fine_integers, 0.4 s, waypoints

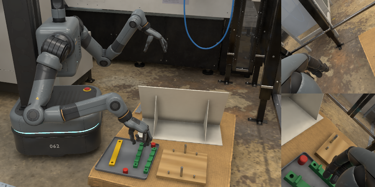R 423 -387 220, 0 -1 -100, 98 -21 0, 33, tips 16 22 123, 26 72 125, 6 72 125, -13 40 66. L 553 222 457, 0 0 -100, -100 0 0, 96, tips 17 13 122, 29 -106 123, 6 -107 125, -18 -107 121. Base. Camera 346 -1506 1000, 6 90 -43, 100 -7 1
42321,-38726,22047,24349,19734,-77,3291,1630,2217,12323,2575,7150,12496,560,7165,12483,-1310,4020,6649,55321,22160,45715,-22214,22214,3,9600,1685,1265,12195,2906,-10600,12348,560,-10692,12459,-1799,-10702,12099,0,0,0

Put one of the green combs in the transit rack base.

42361,-38738,19198,24728,19263,49,3292,1640,2205,12325,2598,7201,12421,560,7175,12516,-1332,4019,6581,55321,22156,45709,-22214,22214,2,9600,1683,1265,12195,2906,-10600,12348,560,-10692,12459,-1799,-10702,12099,19,-2,4
